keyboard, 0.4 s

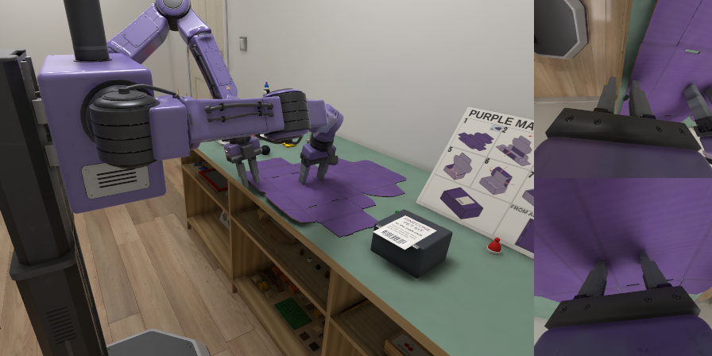R 149 456 1005, -12 97 23, -89 0 -46, 60. L -44 431 926, 22 97 -8, 87 -16 46, 26. Base. Camera 1274, 1 42 91, 100 -1 0

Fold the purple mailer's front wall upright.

L> d12 f16 w6 i3 l6
